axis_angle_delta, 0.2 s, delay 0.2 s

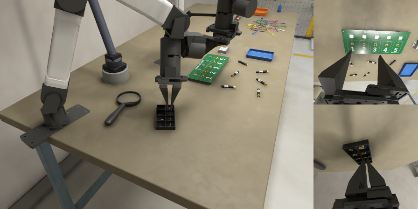R 308 -70 31, 30 -42 -86, 81 58 -1, 6. L 265 241 107, -3 4 -100, -1 100 4, 75. Camera 633 -535 436, -51 64 -57, 79 62 -2

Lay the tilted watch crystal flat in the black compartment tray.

right position: -0.1 -3.3 6.4; rotation: 0.38 0.37 0.85 23.2; gripper: 3.9
